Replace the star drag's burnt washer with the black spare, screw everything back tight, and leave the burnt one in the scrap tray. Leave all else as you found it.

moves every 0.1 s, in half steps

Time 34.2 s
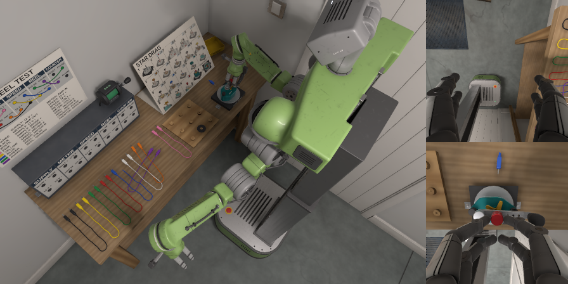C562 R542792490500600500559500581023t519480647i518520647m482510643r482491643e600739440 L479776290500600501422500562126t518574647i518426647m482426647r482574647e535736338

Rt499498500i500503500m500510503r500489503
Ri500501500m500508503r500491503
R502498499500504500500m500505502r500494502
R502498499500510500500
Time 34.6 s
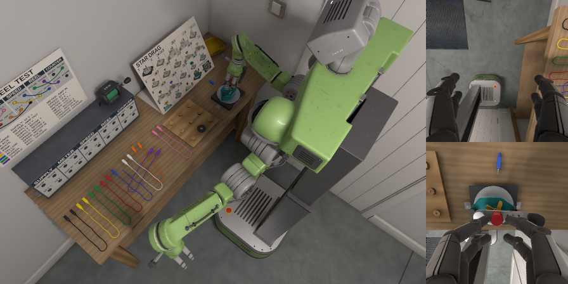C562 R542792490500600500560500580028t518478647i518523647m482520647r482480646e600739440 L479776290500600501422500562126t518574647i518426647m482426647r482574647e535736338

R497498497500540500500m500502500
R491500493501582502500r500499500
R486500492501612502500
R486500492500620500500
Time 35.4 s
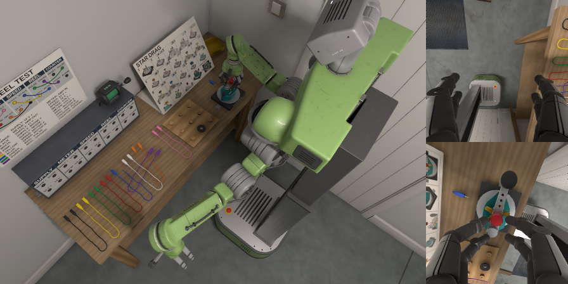C562 R537792489500600500594500465028t518478647i518522647m482522647r482478647e595746442 L479776290500600501422500562126t518574647i518426647m482426647r482574647e535736338

R490498512501622502500
R493498515500622500500
R495500517498620501500
R498500518498622501500t500502500i500499500m500499500
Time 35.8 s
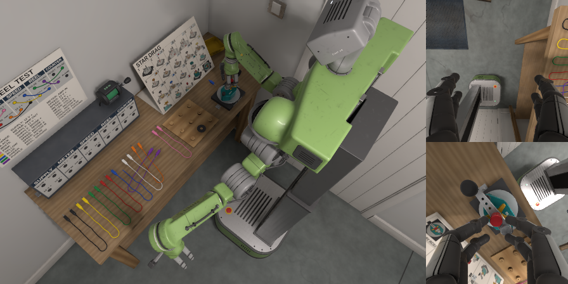C562 R534792492500600500521500402028t518478647i518522647m482522647r482478647e592750445 L479776290500600501422500562126t518574647i518426647m482426647r482574647e535736338

R503498518501622502500t500506500i500495500m500495500r500505500
R509498518500620500500
R509498514500594500500t500506500i500495500m500495500r500505500
R507500506500552500500t500501499i500495500m500495500r500505500
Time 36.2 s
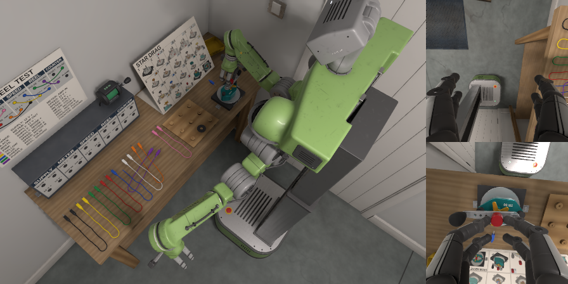C562 R535792496500600500443500418019t518483647i518519647m482517647r482483647e590753448 L479776290500600501422500562126t518574647i518426647m482426647r482574647e535736338

Rt500505498i500495498m500495498r500504498
R502500499500496500500t500512495i500486494m500487495r500513495
R500498494500460500500t500518492i500478489m500480490r500520490
R497498486500416500500t500519492i500476489m500481491r500519491
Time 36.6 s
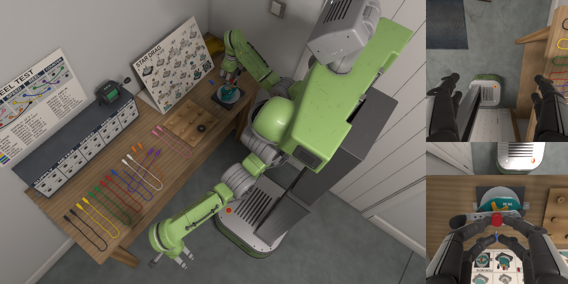C562 R535792495500600500446500416016t518484647i518517646m482506643r482493643e590753447 L479776290500600501422500562126t518574647i518426647m482426647r482574647e535736338

R497498482500388500500t500519492i500475489
R499496481500378500500i500476489
R503496480500376500500
R508498480500378500500
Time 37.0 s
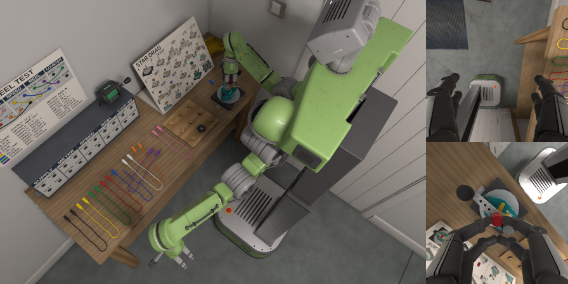C562 R534792492500600500527500404015t518485647i518516646m482505642r482494642e592750445 L479776290500600501422500562126t518574647i518426647m482426647r482574647e535736338

R513498482500380500500
R516498486500378500500
R519498489500378500500
R521498492500380500500
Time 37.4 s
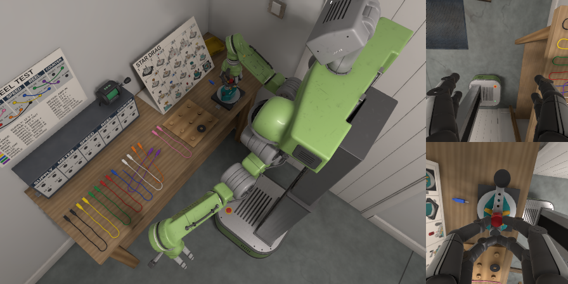C562 R536792489500600500587500451015t518485647i518516646m482505642r482494642e596746442 L479776290500600501422500562126t518574647i518426647m482426647r482574647e535736338

R522498496500380500500
R522498501500378500500
R521498505500378500500
R520498508502380499500t500518492i500477490m500488494r500512494
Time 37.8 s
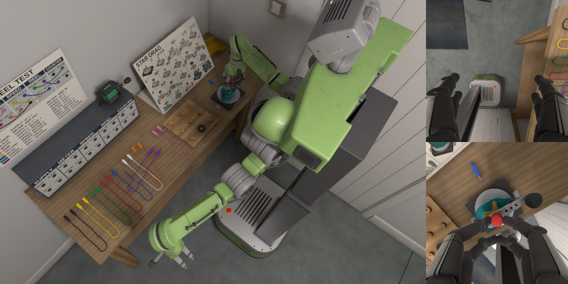C562 R540792489499600500589501546015t518485647i518516646m482505642r482494642e599742440 L479776290500600501422500562126t518574647i518426647m482426647r482574647e535736338

R515498507502406499500t500509497i500489496m500494498r500506498
R510498505500448500500t500499500i500499500m500500501r500500501e504480499 Le500502500
Ri500501500m500501500r500499500
R504498499500504500500t500498500i500501500m500501500r500499500
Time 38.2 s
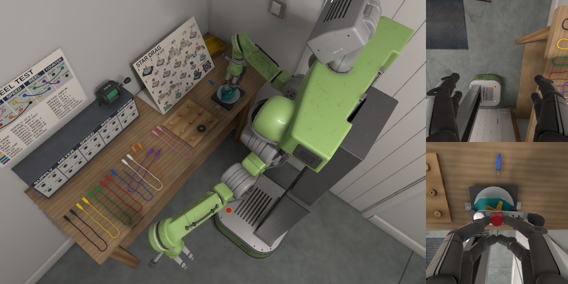C562 R542792490500600500560500580019t519483647i518518647m482507643r482493643e600739440 L479776290500600501422500562126t518574647i518426647m482426647r482574647e535736338

R498500494500540500500t500498499i500502499m500502499r500498499
R493500492500584500500t500497500i500503500m500503500r500497500
R486498492500612500500t500496500i500506500m500509502r500491502
R485498493500620500500i500504500m500511503r500490503
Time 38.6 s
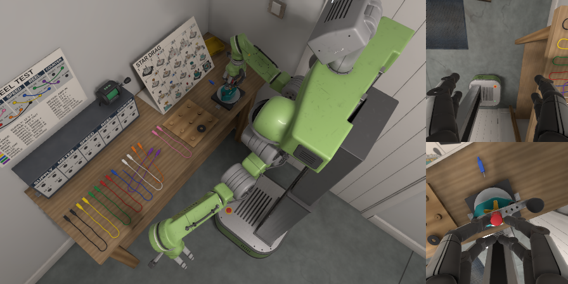C562 R541792489500600500587500550024t519480647i518520646m482509643r482491643e599741440 L479776290500600501422500562126t518574647i518426647m482426647r482574647e535736338

R482498498500622500500i500501500m500510503r500490503
R484500502500622500500m500507502r500493502
R485500506500622500500m500504501
R486500509500622500500
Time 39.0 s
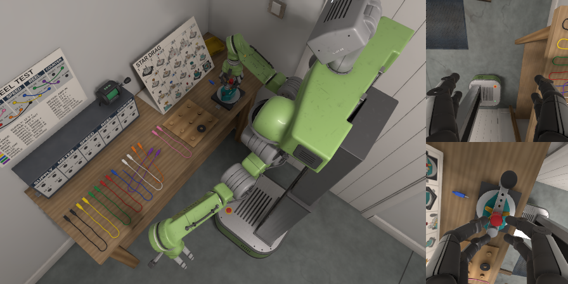C562 R536792489500600500589500454028t519478647i518522646m482520646r482479646e595746442 L479776290500600501422500562126t518574647i518426647m482426647r482574647e535736338

R490498512501622502500m500502500
R493498515501622502500
R495498517500622500500
R498500518498620501500t500502499
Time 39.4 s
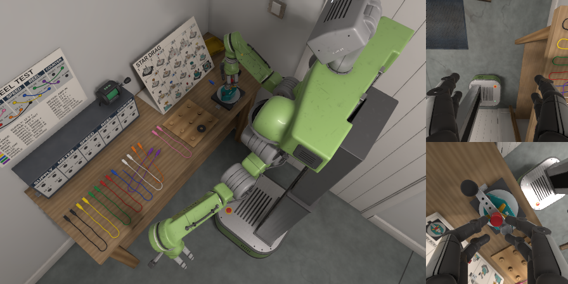C562 R534792492500600500521500402028t519478647i518522646m482522646r482479646e592749445 L479776290500600501422500562126t518574647i518426647m482426647r482574647e535736338

R504500518501620502500t500506499i500496500m500496500r500504500
R509498518500620500500t500506500
R509498514500594500500i500496500m500496500r500504500
R507498506500554500500t500499500i500495500m500496500r500504500
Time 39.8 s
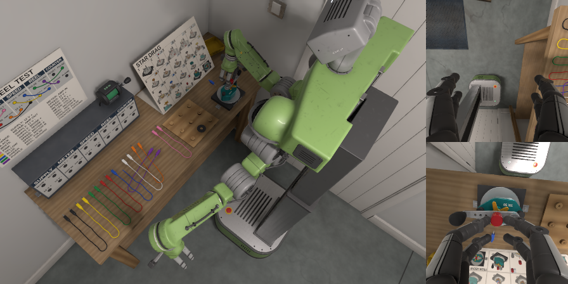C562 R535792496500600500443500418020t519483647i518519646m482519646r482482646e590752447 L479776290500600501422500562126t518574647i518426647m482426647r482574647e535736338

R503500501500518500500m500496500r500504500
R502500499500496500500i500501500m500496500r500504500
R500500494500458500500t500506498i500495498m500496498r500504498
R498498488500416500500t500513496i500485494m500488495r500512495
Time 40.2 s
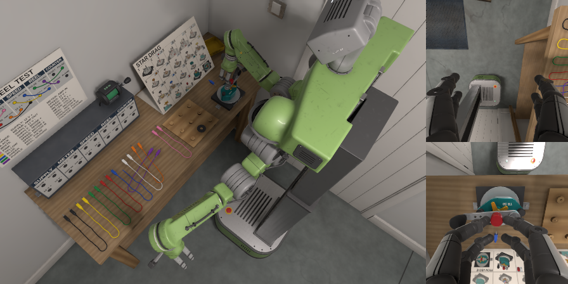C562 R535792495500600500446500416020t519482646i518518647m482514646r482486646e590752447 L479776290500600501422500562126t518574647i518426647m482426647r482574647e535736338

R498500484500388500500t500518493i500476489m500480490r500520490
R499498481500378500500t500517493i500476489m500482491r500518491
R502498482500378500500t500518492i500476489
R506498481500378500500m500487494r500513494
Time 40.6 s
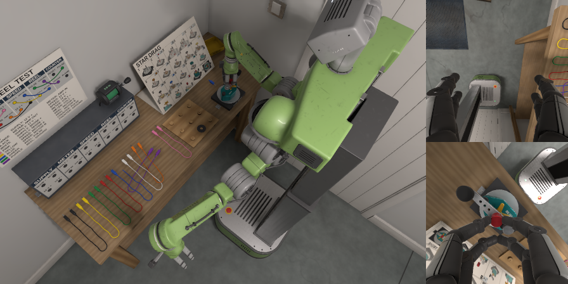C562 R534792492500600500527500404015t519484646i518516646m482506642r482495642e592749445 L479776290500600501422500562126t518574647i518426647m482426647r482574647e535736338

R511498483500378500500t499517493
R513498484500378500500
R517498487500380500500
R520498490500380500500
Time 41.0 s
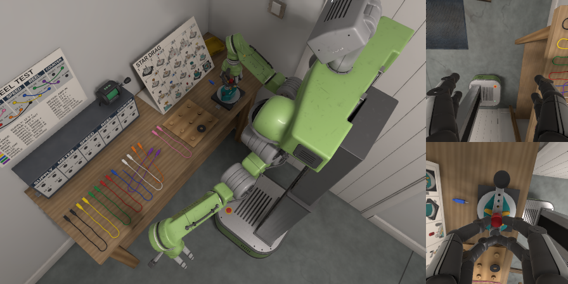C562 R537792489500600501592500460015t519484646i518516646m482506642r482495642e596746442 L479776290500600500422500562126t518574647i518426647m482426647r482574647e535736338

R519498495500378500500
R521498499499378498500
R520498501499378498500
R519498506500380500500i500477490m500488494r500512494
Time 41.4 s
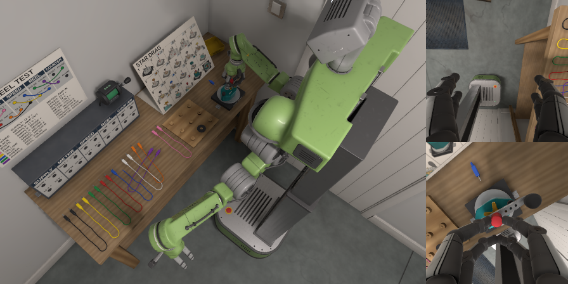C562 R540792489500600500589500546015t518484646i518516646m482506642r482495642e598742440 L479776290500600501422500562126t518574647i518426647m482426647r482574647e535736338

R517498505500406500500t500508497i500489496m500494497r500506497
R511500502500448500500t500499500i500499500m500500501r500500501
R506500500500480500500t500499500i500501500m500501500r500499500
Rt500498500i500501500m500501500r500498500
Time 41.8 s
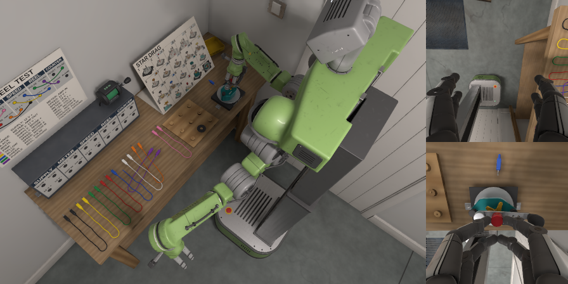C562 R542791490500600500559500581019t519483647i518518647m482507643r482494644e600740440 L479776290500600501422500562126t518574647i518426647m482426647r482574647e535736338

Rt500498499i500501499m500502499r500498499
Rt500497500i500502499m500503500r500497500
Rt500496500i500504499m500509502r500490502
Ri500504500m500511503r500489503
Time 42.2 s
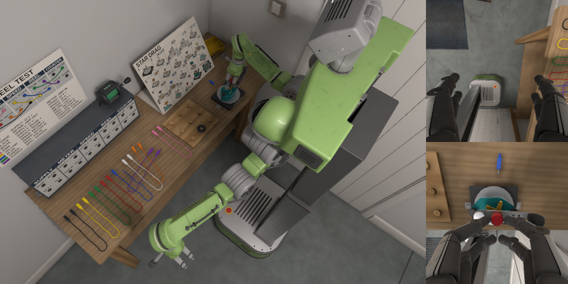C562 R542792490500600500559500581023t519481646i518520646m482509643r482491643e600740440 L479776290500600501422500562126t518574647i518426647m482426647r482574647e535736338

Ri500502501m500510503r500490503
R502498499500506500500r500493502
R501498497500522500500m500504501e500496500 Le500502500
R495500493500562500500
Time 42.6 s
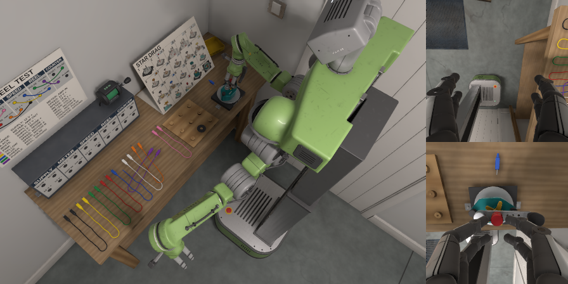C562 R542791490500600500564500576028t519478646i518523647m482520646r482479646e599739440 L479776290500600501422500562126t518574647i518426647m482426647r482574647e535736338

R490500491500600500500 L502498499
R486500492500618500500
R483498495501622502500
R483500500501622502500
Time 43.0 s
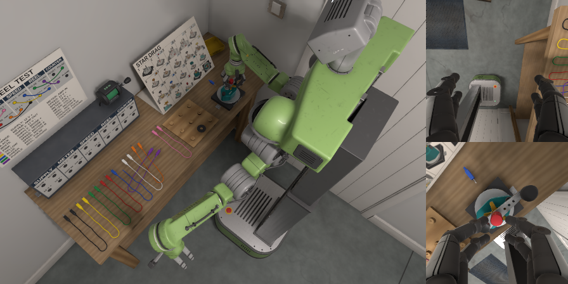C562 R539792488500600501600500508028t519478646i518522647m482522646r482479646e598743440 L479776290500600501422500562126t518574647i518426647m482426647r482574647e534736338

R484500504498622501500
R488498507498622501500
R489498510500622500500
R490500514500620500500
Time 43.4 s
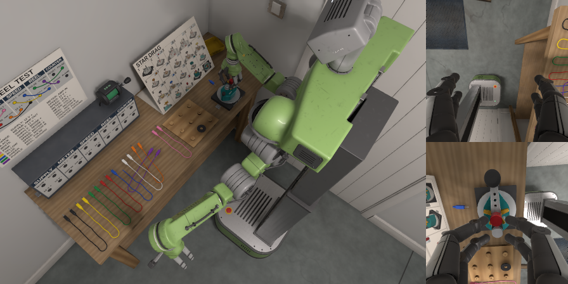C562 R535792490500600500569500428028t519478646i518522647m482522646r482479646e594747443 L479776290500600501422500562126t518574647i518426647m482426647r482574647e534736338

R493500515501620502500
R498498518501622502500
R503498518500622500500t500503500i500496500m500497500r500503500
R505498519500622500500t500504500i500494500m500496500r500504500
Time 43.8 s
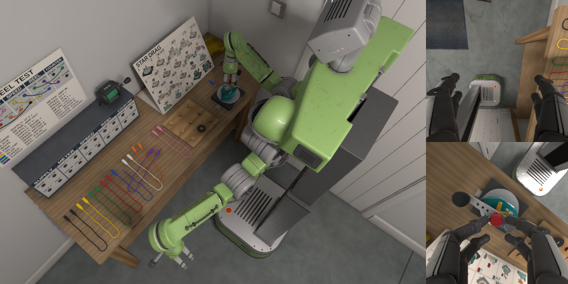C562 R534792493500600500499500400028t519478646i518522647m482522646r482479646e591751446 L479776290500600501422500562126t518574647i518426647m482426647r482574647e534736338

R508500516500612500500t500504500m500496500r500505500
R508498510500574500500t500504500i500494499m500496500r500505500
R506498504500532500500t500502500m500496500r500505500
R502500499500504500500t500499500i500499499m500496500
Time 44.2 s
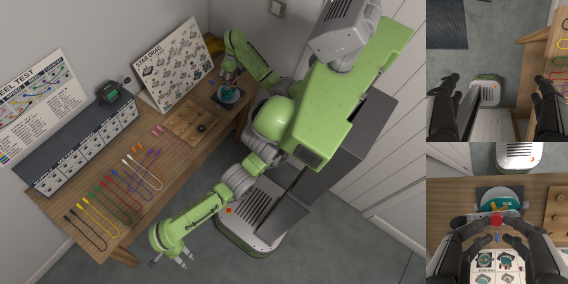C562 R535792496500600500437500423019t519482647i518517647m482516646r482485646e590752447 L479776290500600501422500562126t518574647i518426647m482426647r482574647e534736338

R501500497501480502500t500504498i500493497m500495498r500505498
R499498492500438500500t500511496i500484494m500487495r500513494
R497498486500400500500t500518493i500476490m500480490r500520490
R497498482500382500500i500475489m500482491r500518491
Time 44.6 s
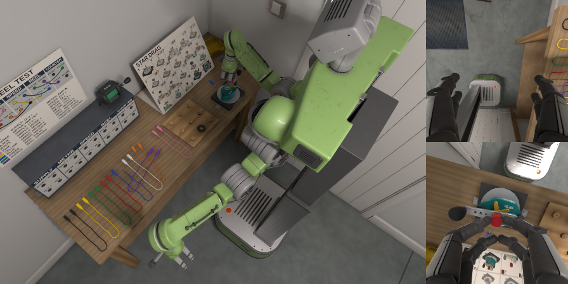C562 R534792494500600500472500404016t519484646i518516646m482507643r482495642e591751446 L479776290500600501422500562126t518574647i518426647m482426647r482574647e534736338

R501498480500378500500t500517493i500475489
R506498481500378500500
R509498484500378500500
R513498484500378500500
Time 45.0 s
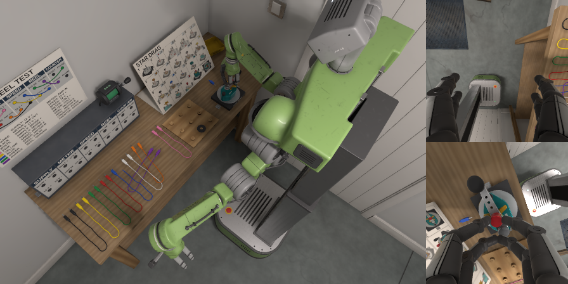C562 R535792490500600500557500418015t519484646i518515646m482506642r482495642e593748444 L479776290500600501422500562126t518574647i518426647m482426647r482574647e535736338

R516498486500378500500
R517498489500378500500
R519498493500378500500
R520498497500378500500
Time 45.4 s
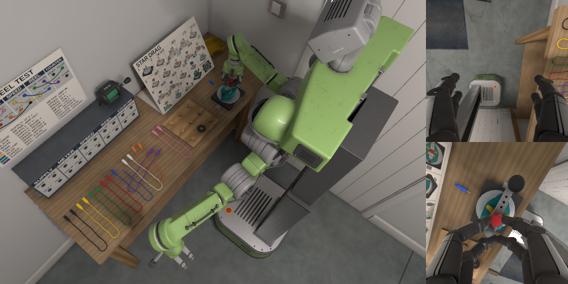C562 R538792489500600500600500492015t519484646i518515646m482506642r482495642e597744441 L479776290500600501422500562126t518574647i518426647m482426647r482574647e534736338

R520498501500380500500
R519498506500380500500
R517498506500388500500t499512495i500482493m500490496r500509496
R512500504500426500500t500504499i500495498m500497499r500503499
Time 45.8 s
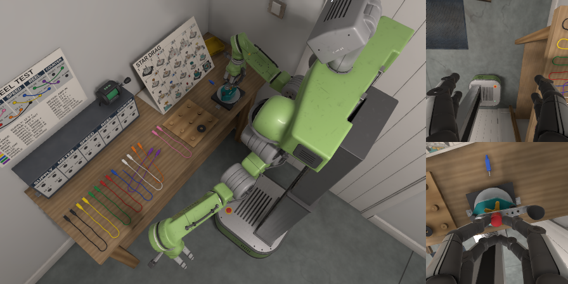C562 R541791490500600500577500564015t519484646i518515646m482506642r482495642e599740440 L479776290500600501422500562126t518574647i518426647m482426647r482574647e534736338

R507500502500466500500t500499500i500501500m500501500r500499500
R504500499500496500500t500498500m500501500r500499500
R502500495500520500500t500498500i500501500m500502500r500498500
R495500493500562500500t500498500i500501500m500502500r500498500
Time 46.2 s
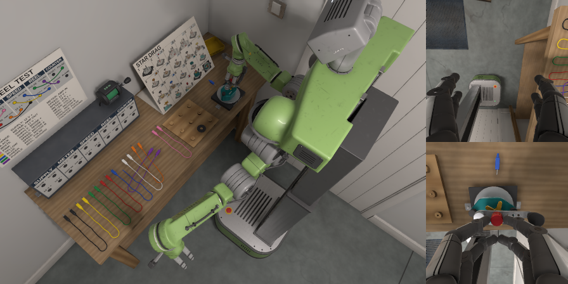C562 R542791490500600500562500579020t519482646i518518647m482508643r482493643e599740440 L479776290500600501422500562126t518574647i518426647m482426647r482574647e534736338

R490500491500600500500t500496500i500504500m500507501r500492501
R485498493500618500500t500497500i500504499m500510502r500489502
R483498495500622500500t499498500m500510503r500489503
R483498500500622500500i500501500m500507502r500492503
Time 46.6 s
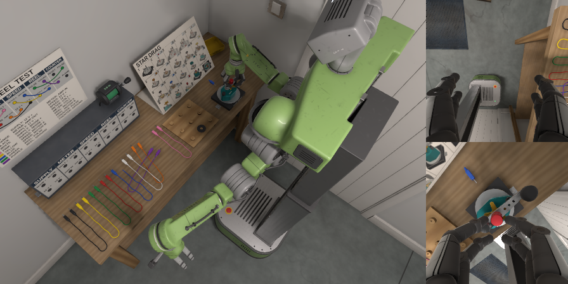C562 R539791488500600500598500519027t519478647i518521647m482515644r482485644e597744441 L479776290500600501422500562126t518574647i518426647m482426647r482574647e534736338

R484500504500622500500m500505501r500495502
R486500507501622502500m500503501r500497501
R489500510501620502500
R490498514498620501500
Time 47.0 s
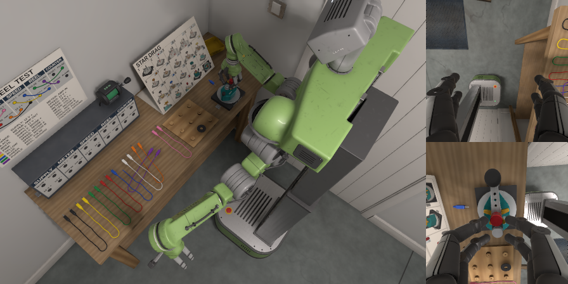C562 R535792490500600501569501428028t518478647i518522647m482522647r482479647e594748443 L479776290500600501422500562126t518574647i518426647m482426647r482574647e534736338

R494498517498622501500
R498498518500622500500
R503500518500622500500t500503500i500496500m500496500r500503500
R506498517500622500500t500505500i500494500m500495500r500505500
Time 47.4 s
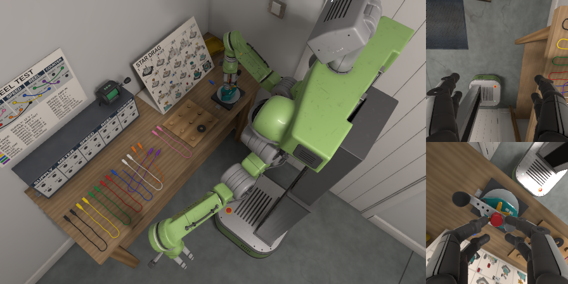C562 R534791493500600500499500400028t518478647i518522647m482522647r482479647e591751446 L479776290500600501422500562126t518574647i518426647m482426647r482574647e534736338

R508498516500612500500t500505500m500495500
R508500510500574500500t500505500i500494500m500494500r500505500
R506500504500532500500t500501499i500498499m500498499r500501499
R502500499500504500500t500507497i500488495m500490496r500510496
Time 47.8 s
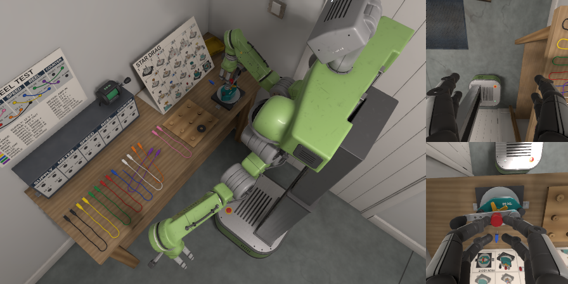C562 R535791496500600500437500423019t518482647i518517647m482515647r482484646e590753448 L479776290500600501422500562126t518574647i518426647m482426647r482574647e534736338

R501498497501480502500t500513494i500479491m500482492r500518492
R497498492501438502500t500517493i500475488m500479490r500522490
R497498486500400500500i500476489r500515493
R499498481502382499500t500517493i500475489r500513494
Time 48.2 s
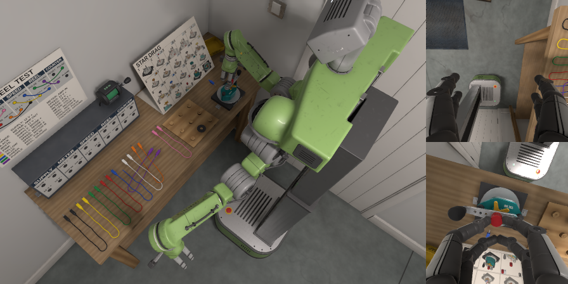C562 R534792494500600500472500404016t518484646i518516646m482506642r482495642e591752447 L479776290500600501422500562126t518574647i518426647m482426647r482574647e534736338

R501498480500378500500
R506498481500378500500
R509498484500378500500
R513498484500378500500
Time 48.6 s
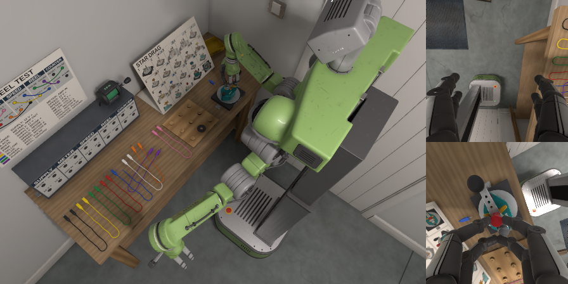C562 R535792490500600500557500418015t518484646i518515646m482506642r482495642e593749444 L479776290500600501422500562126t518574647i518426647m482426647r482574647e535736338

R517498487500378500500
R518498491500380500500
R519498495500380500500
R521498499500378500500
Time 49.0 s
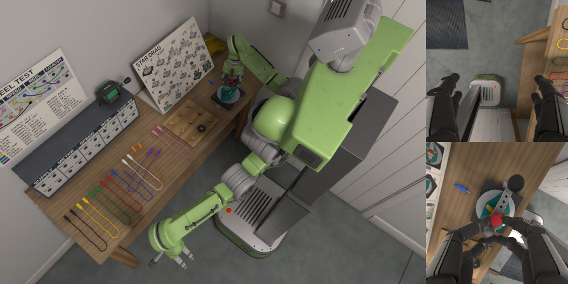C562 R538792489500600500600500492015t518484646i518515646m482506642r482495642e597745441 L479776290500600501422500562126t518574647i518426647m482426647r482574647e534736338

R520498501500378500500
R519498506502378499500
R517498506500388500500t500512496i500482493m500491496r500509496
R512498504500426500500t500503499i500494498m500497499r500503499
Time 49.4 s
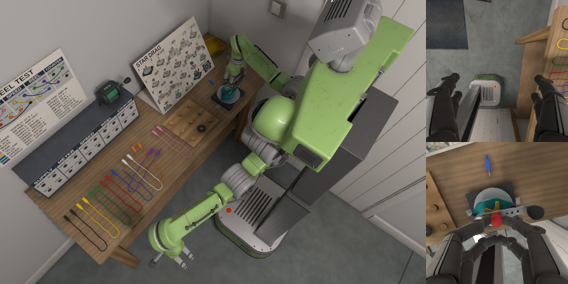C562 R541791490500600500577500564015t518484646i518515647m482506642r482495642e599741440 L479776290500600501422500562126t518574647i518426647m482426647r482574647e534736338

R507498502500466500500t500499500i500501500m500501500r500499500
R504500499500488500500t500498500m500501500r500499500
R504500499t500498500i500501500m500502500r500498500
Rt500497500i500501500m500502500r500498500
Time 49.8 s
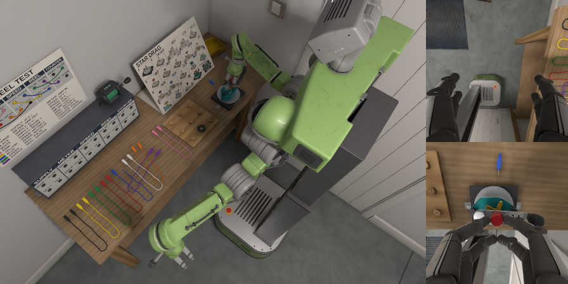C562 R542791490500600500559500581020t519482647i518518647m482508643r482493643e599740440 L479776290500600501422500562126t518574647i518426647m482426647r482574647e534736338

Rt500496500i500503499m500504500r500496500
Rt500498500i500503499m500503500
Rm500503500r500497500
Ri500502500m500507502r500493502
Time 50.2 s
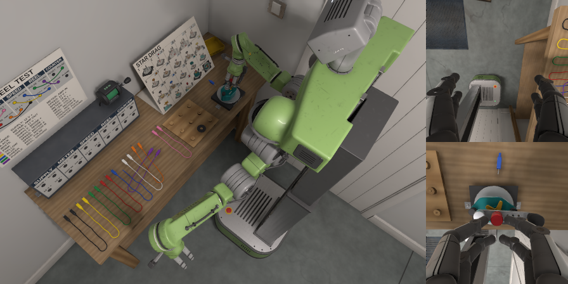C562 R542791490500600500559500581026t519478647i518521646m482511643r482489643e599740440 L479776290500600501422500562126t518574647i518426647m482426647r482574647e534736338

R502498499501506502500m500508503r500491503
R502498499501512502500m500508503r500491503
R499500496500542500500m500506502
R491500493500584500500r500497501
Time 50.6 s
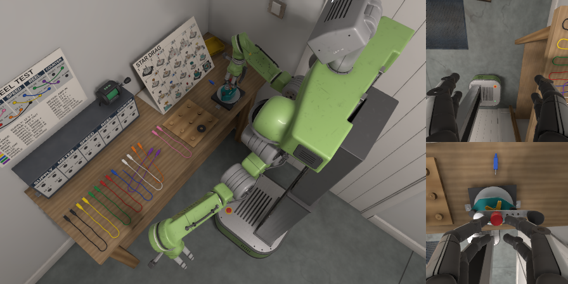C562 R542791490499600500565500576027t519479647i518522646m482519646r482481646e599741440 L479776290500600501422500562126t518574647i518426647m482426647r482574647e534736338

R486500492500610500500e492508503 Le500502500
R485498493500616500500t500501500i500499500m500499500r500500501
R484498497500616500500t500505500i500495500m500495500r500504500
R485498501500616500500r500505500
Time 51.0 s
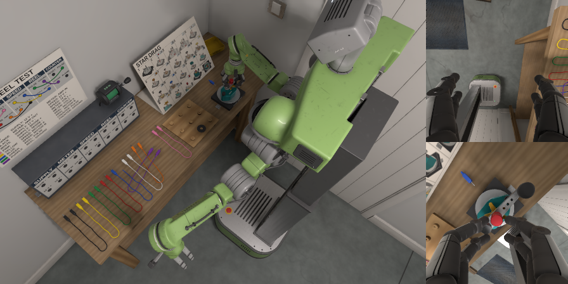C562 R538791488500600501600500499024t519480647i518521646m482520646r482480647e597743441 L479776290500600501422500562126t518574647i518426647m482426647r482574647e534736338

R490500502499588503500t500505500i500495500m500495500r500506500
R496500501501546502500t499500500i500495500m500495500r500505500
Rt500504498i500494498m500495498r500505498
R504500499500494500500t500511495i500485494m500487494r500513494
